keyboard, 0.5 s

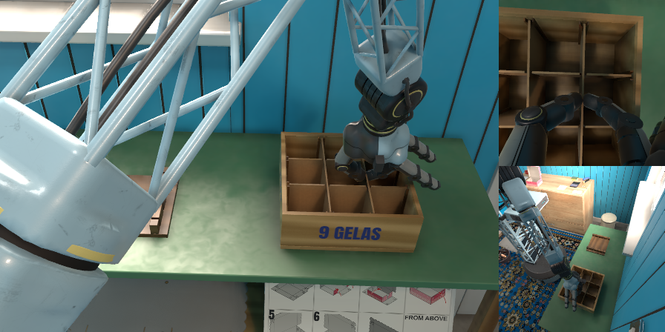R 232 679 795, 6 93 35, 100 -4 -6, 0, tips 0 -11 175, 30 126 156, 0 10 176, -30 126 156. Camera 773, 0 64 77, 100 0 0

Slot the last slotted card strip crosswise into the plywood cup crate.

> z26 thumb 0 -32 6 middle 0 29 7
